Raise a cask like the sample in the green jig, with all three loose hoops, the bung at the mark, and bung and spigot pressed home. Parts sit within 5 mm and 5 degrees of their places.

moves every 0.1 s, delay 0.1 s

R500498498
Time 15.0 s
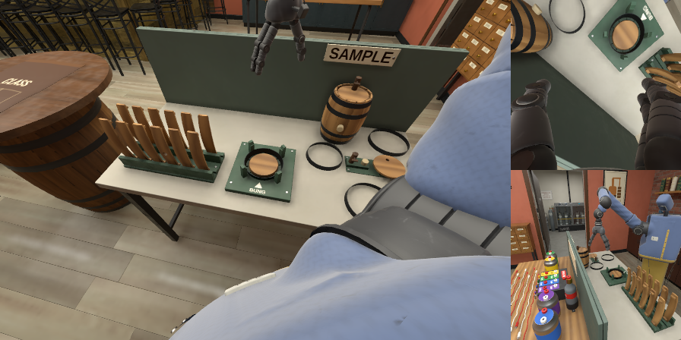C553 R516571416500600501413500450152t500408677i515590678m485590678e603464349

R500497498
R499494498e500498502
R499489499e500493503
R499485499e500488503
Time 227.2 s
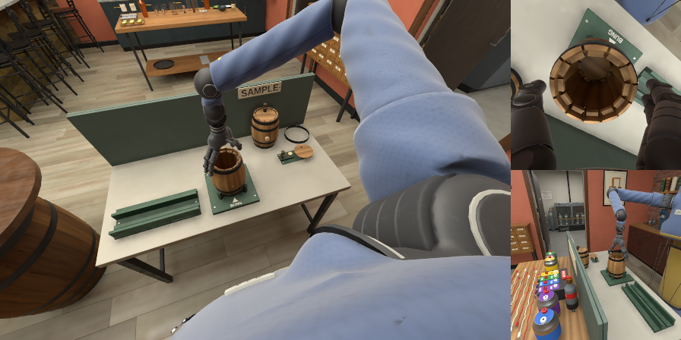C553 R461664392500600502434502425152t500402673i515596675m485597675e558529396

R530469509t500496497i500505497m500504497e537485492
R542473515t500491494i500509494m500508494e548490490
R547481519t500492495e550496489
R548490523e548500488
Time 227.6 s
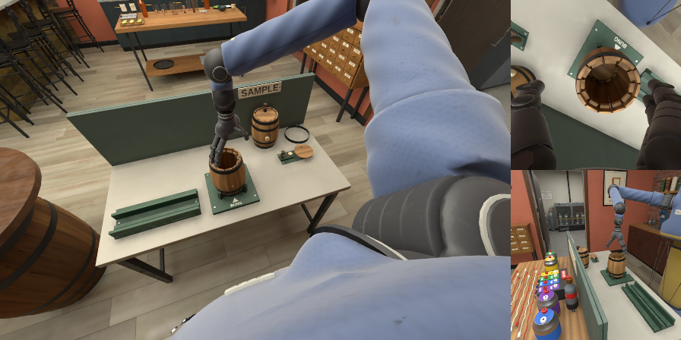C553 R475653398500600502434502425152t500397669i515602671m485601672e576524393

R547497527e545504488
R545503529e539509489
R544507530e537510489
R543511531e532512490
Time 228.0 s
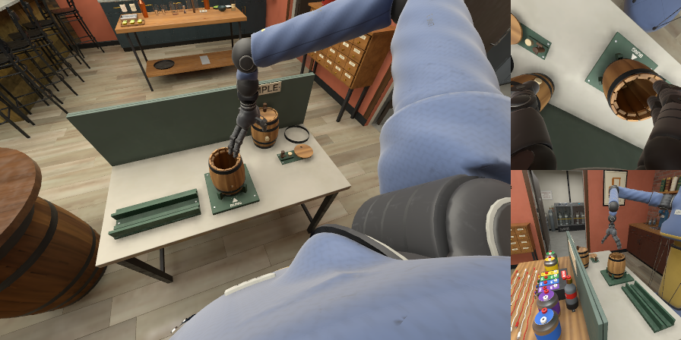C553 R494652410500600502434501425152t500393668i515605669m485604669e594526387

R542514533500500500500e527512491
R540515533e523513492
R540517534e520514493
R537518533e518521495
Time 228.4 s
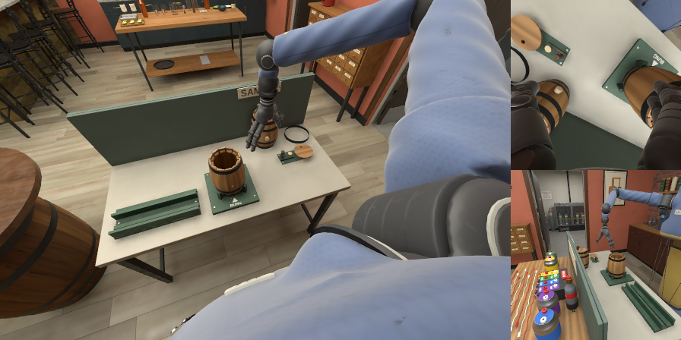C553 R512659424500600501434500425152t500394668i515605669m485604669e604531384

R536519534e517526496
R536521535e512521497
R535522536
R534521536e505521500
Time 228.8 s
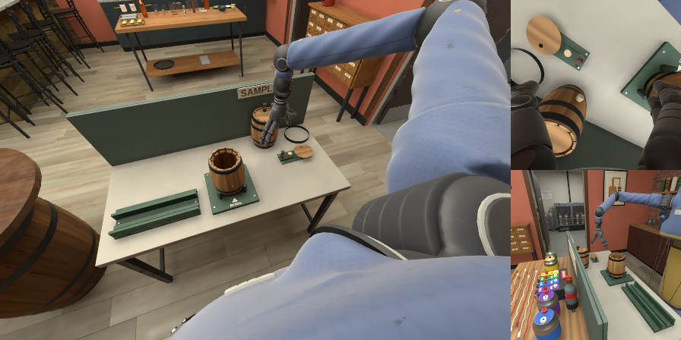C553 R528668440500600500434500425152t500394668i515605669m485604669e609539382

R533521536501501500500e501524502
R533523536
R532524537
R530523538
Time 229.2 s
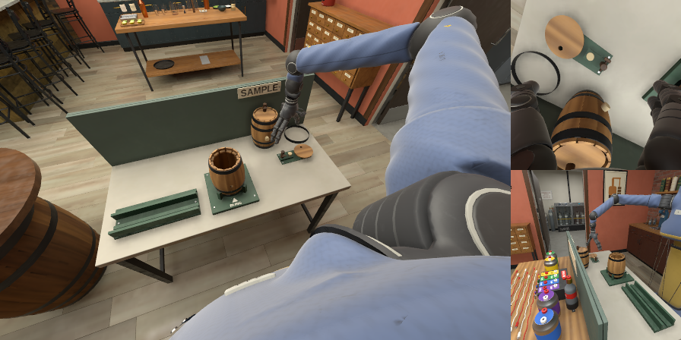C553 R542679456500600500434500425152t500394668i515605669m485604669e609547383

R528524538
R527524540501500500500
R527524541e469518515
R524524541
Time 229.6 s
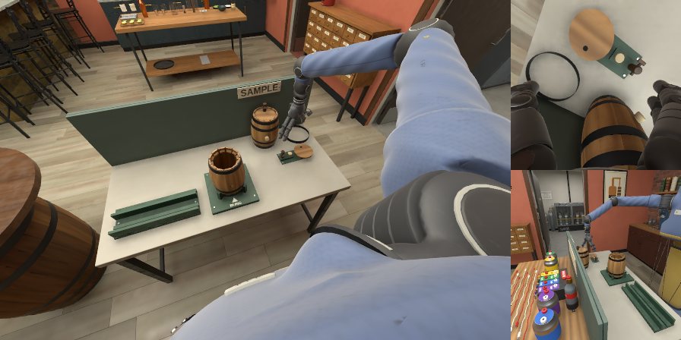C553 R555690473499600499434499425152t500394668i515605669m485604669e600553387

R522523542
R519521542
R515520541
R511516534501500499500
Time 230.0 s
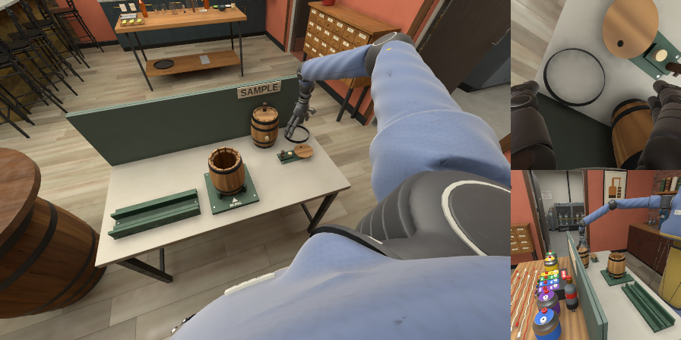C553 R565700491499600499434499425152t500394668i515605669m485604669e582565394

R507512526
R502505515
hold
hold
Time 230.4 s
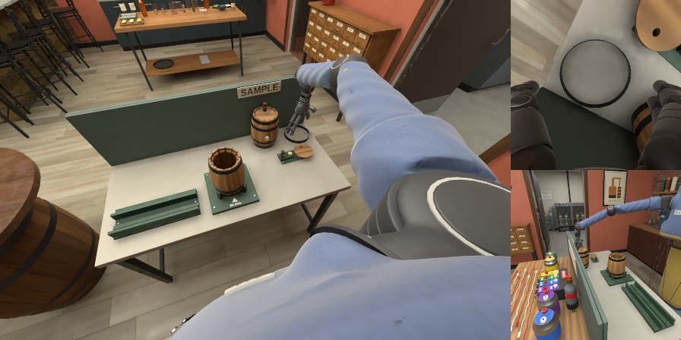C553 R569705501500600499434499425152t500394668i515605669m485604669e568575395

hold
hold
hold
R499508496
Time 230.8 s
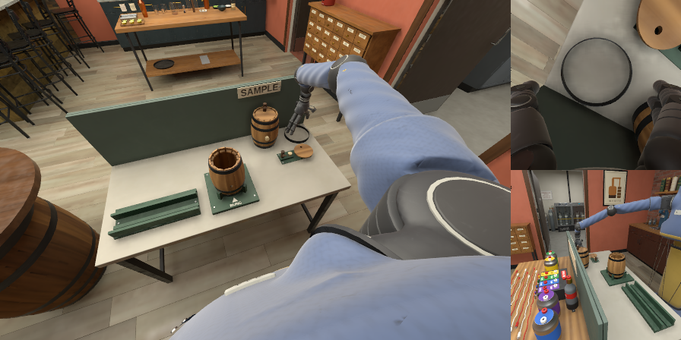C553 R568705502500600500434500425152t500394668i515605669m485604669e568575396

R500517495
R500526495
R500528496
R499525495
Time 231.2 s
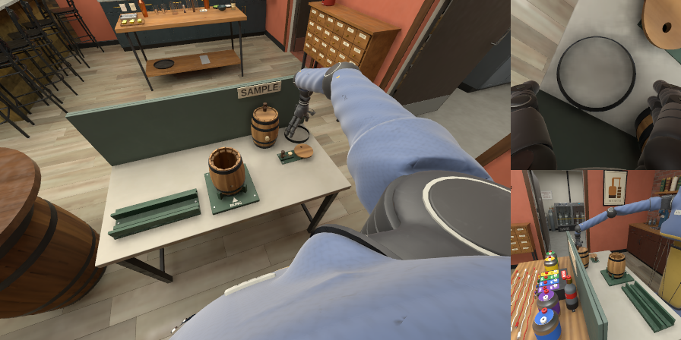C553 R568713501500600499434500425152t500394668i515605669m485604669e561586395

R500517495
R500507495
hold
hold
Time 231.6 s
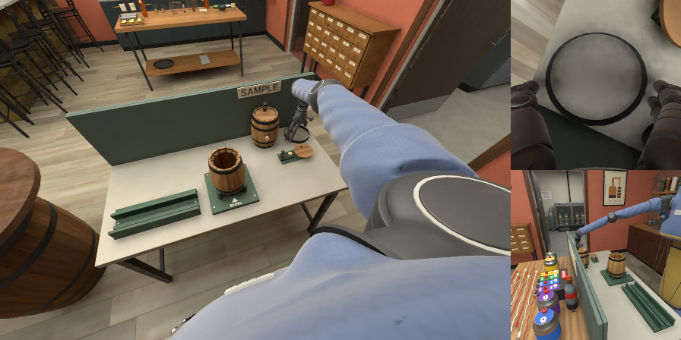C553 R568721501500600500434500425152t500394668i515605669m485604669e557592393

Rt500506503i500496503m500497502
Rt500513508i500488508m500489507
Ri500488508
Rt500509506i500487507m500490507
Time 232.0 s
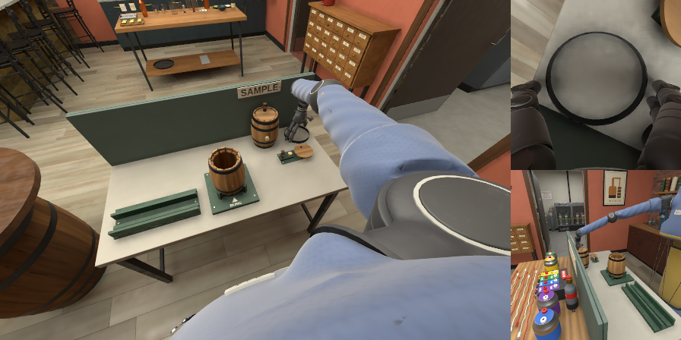C553 R568720501500600500434500425152t500401672i515599673m485599672e557592394

Rt500507503i500494503m500491504
Rt500504502i500493503m500497501
Rt500515505i500486505m500491503
Rt500524508i500479507m500485505
Rt500524507m500484505
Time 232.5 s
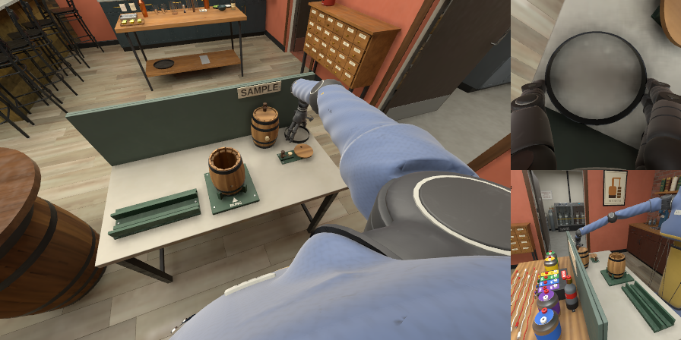C553 R568720501500600500434500425152t500407676i515594676m485593676e557592394

Rt500526508i500475508m500480507
Rt500526508
hold
Rm500481506
R500496494
R501487494
R501476492
R501468485
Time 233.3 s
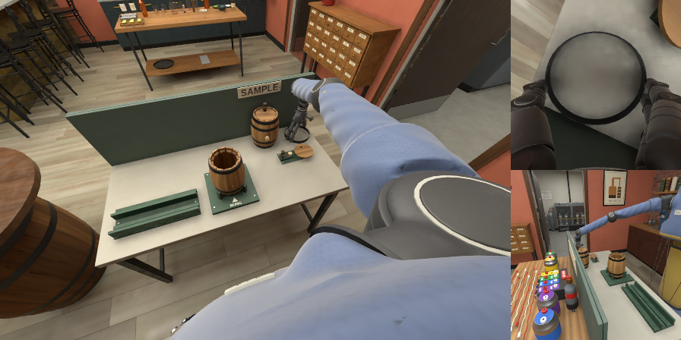C553 R568718501500600500434500425152t500406675i515593677m485592677e563585394

R501466478e543469497
R502465473e544473494
R501466468
R499467464
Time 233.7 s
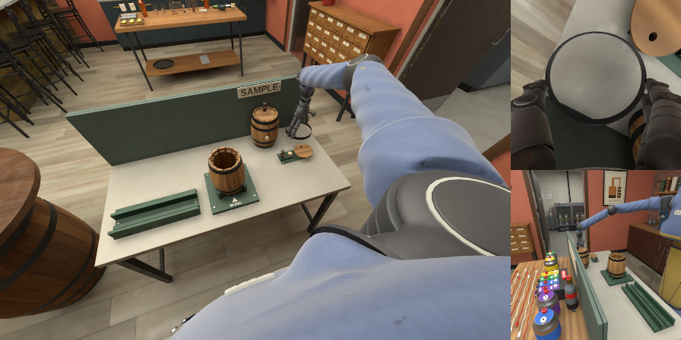C553 R568704493500600501434501425152t500406675i515593677m485592677e588568391

R495466460
R493464456
R489464453t500528508i500477507m500483506
R487466453
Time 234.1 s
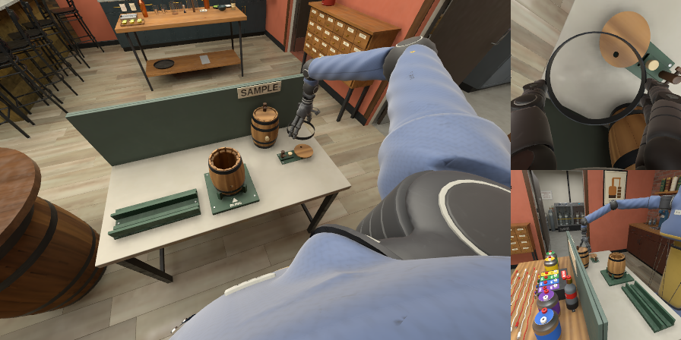C553 R566690476501600501434501425152t500406675i515593677m485592677e610557382

R482468453e526487486
R479470453e522489487
R476472454e516486490
R475474455e512488492
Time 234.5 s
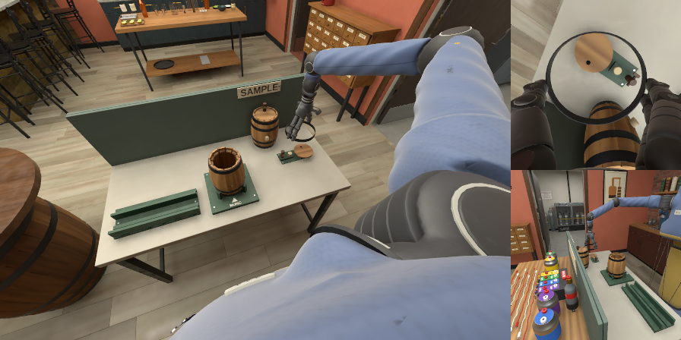C553 R559677457500600502434501425152t500407676i515593677m485593676e622551375

R471476456e507491495
R470478456e504495497
R467478456e501495499
R466479457499500500500e498495501
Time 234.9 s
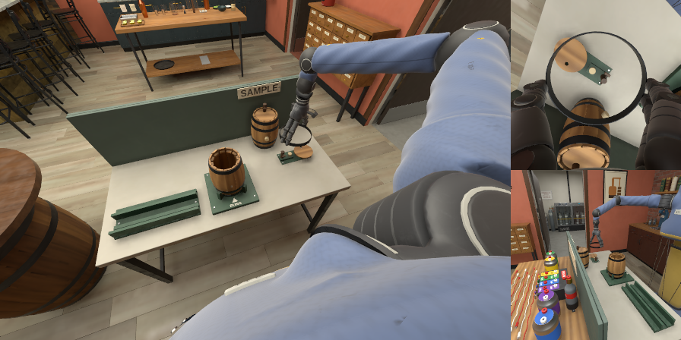C553 R547669440500600501434501425152t500407676i515593677m485593676e626548373

R463481457e494496504
R461482459e487494508
R459484461
R457485462e479490513
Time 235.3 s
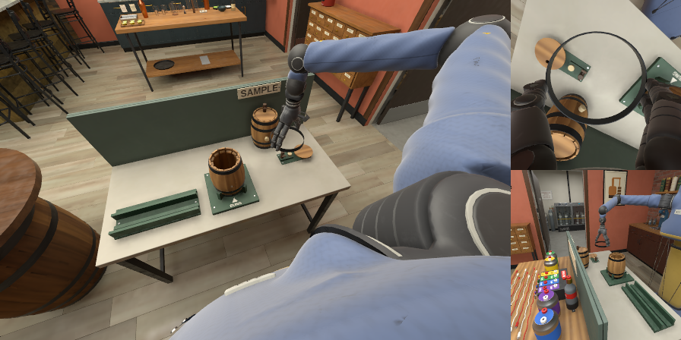C553 R531660422500600502434502425152t500407676i515593677m485593676e622545375

R456486463e475485515
R454488464e466480518
R453490467e464480518
R451490469e462486518
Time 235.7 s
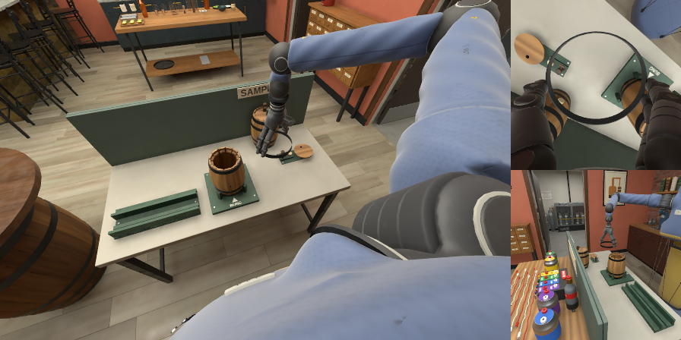C553 R512656408500600502434501425152t500407676i515593677m485593676e609537382

R450492472e458494519
R448494475e455495519
R446496479e451494518
R445499483
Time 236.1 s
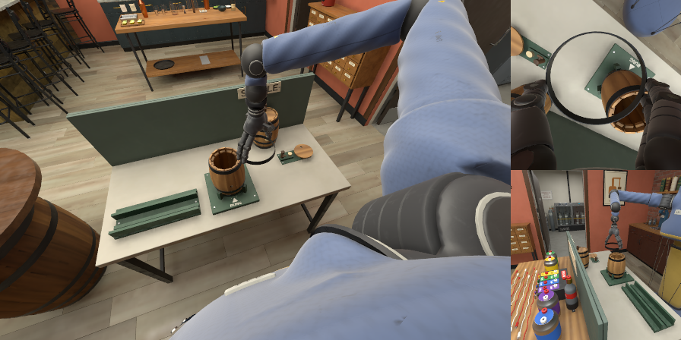C553 R491653397500600501433501425152t500407676i515593677m485593676e589533390

R444500488
R446502493
R453503496e455502510
R464502497
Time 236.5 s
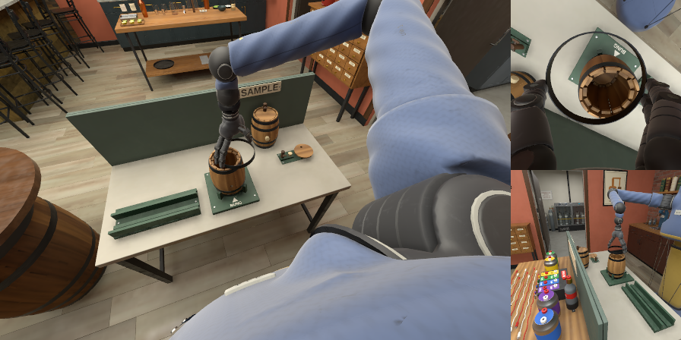C553 R468654393500600501434501425152t500407676i515593677m485593676e567532396

R478500497
R492499498
R499498499
hold
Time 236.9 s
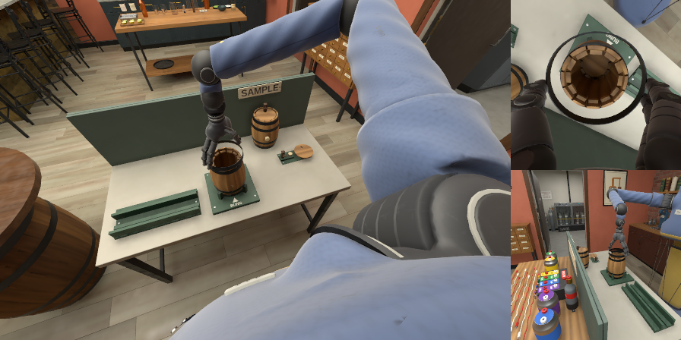C553 R461655392500600501434500425152t500407676i515593677m485593676e562533397

hold
hold
hold
Ri500475508m500483506
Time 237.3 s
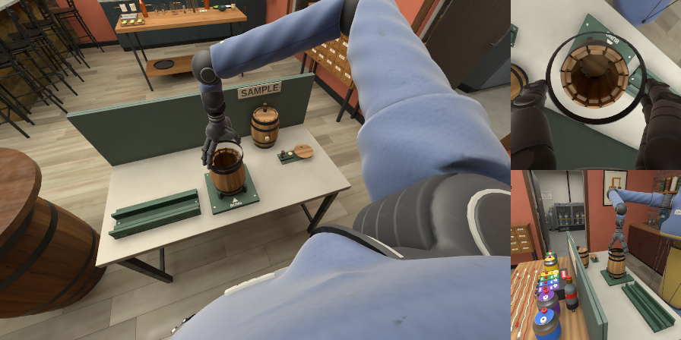C553 R461655393500600501434500425152t500407676i515593677m485593676e562533397

hold
hold
hold
R500500498
R500507500499500500500
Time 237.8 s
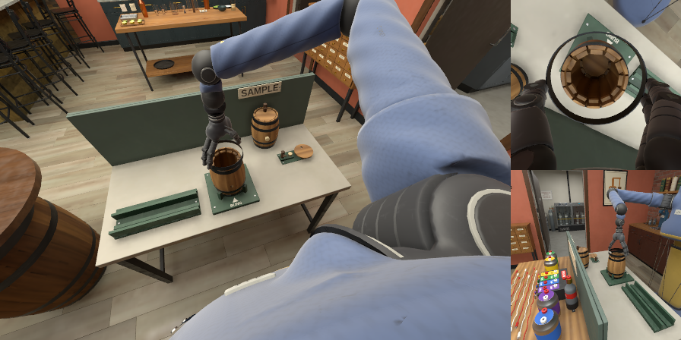C553 R461655393500600501434500425152t500407676i515594676m485593676e562533397

R500516503
R501522503
R500523500
R500521498e499514502
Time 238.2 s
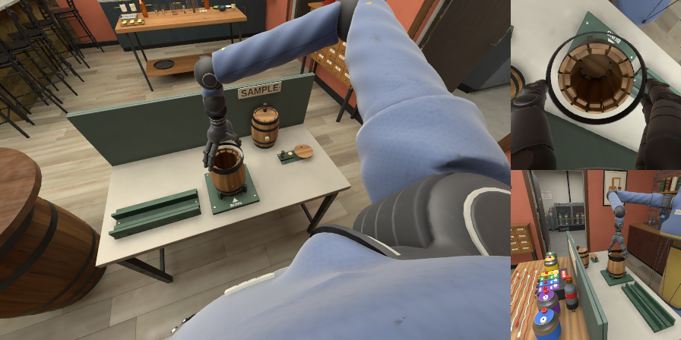C553 R461663394500600499434499425152t500407676i515594676m485593676e561539398

R500519498e497510501
R499514498500500501500
R500510498
R499504499
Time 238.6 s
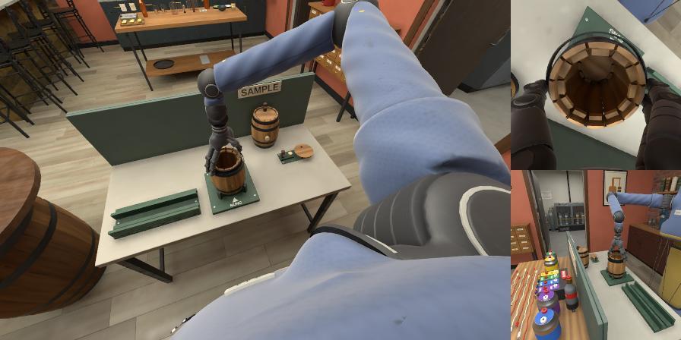C553 R461670394499600499434499425152t500407676i515594676m485593676e560541398

hold
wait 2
R500498498t500514505i500487505m500492503
Rt500501500i500500501m500500501
Rt500498499i500501499m500502499
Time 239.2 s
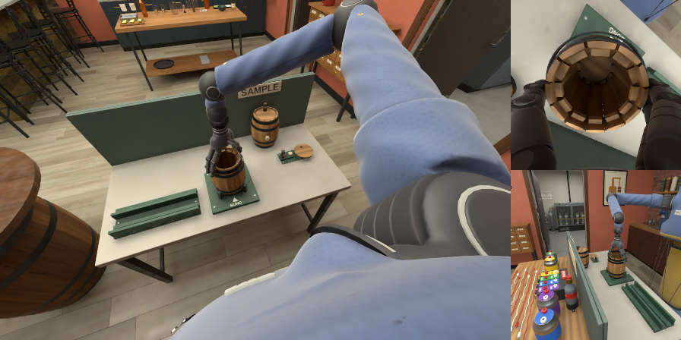C553 R461671394499600499434499425152t500407676i515594676m485594676e560542398

Rt500497499i500502499m500502499
Rt500496498i500503497m500503497
Rt500491495i500508495m500508495
Rt500492495
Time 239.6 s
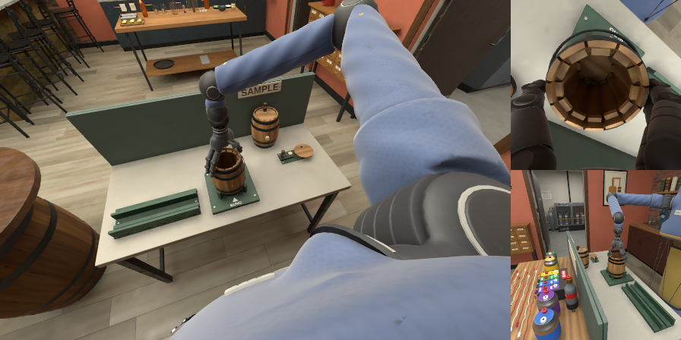C553 R461671394499600499434499425152t500403674i515597675m485597675e560542398

Rt500494496i500504497m500504497
Rm500501499
hold
hold
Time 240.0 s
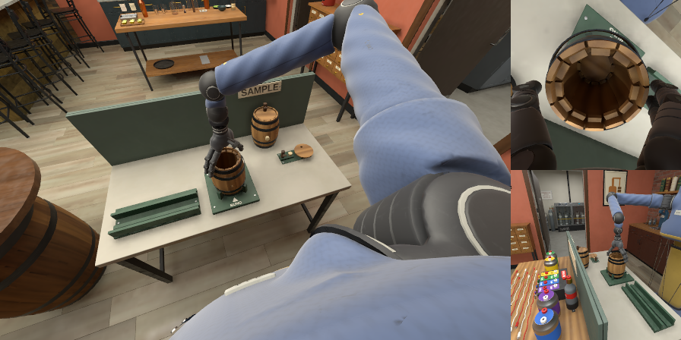C553 R461671394499600499434499425152t500396669i515602671m485602671e560542398

hold
R499495498
R499487498
R500479499
R500474499
R500473499t500509506i500492505m500493505
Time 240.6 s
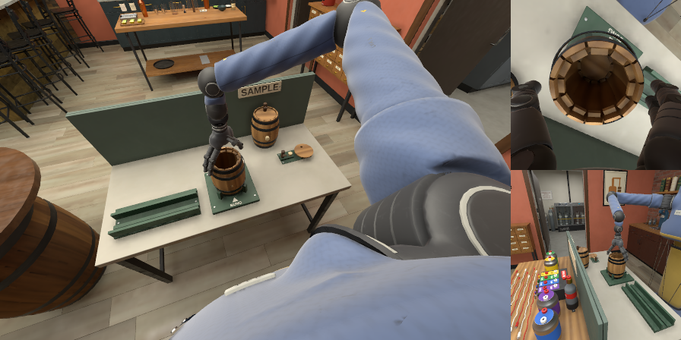C553 R461666394499600499434499425152t500396669i515602671m485602671e562538397

R500476499t500512507i500489507m500489507
R499483498t500513506i500489506m500488506e501491499
Rt500511503i500489504m500487504e499495500
Ri500489501m500488501
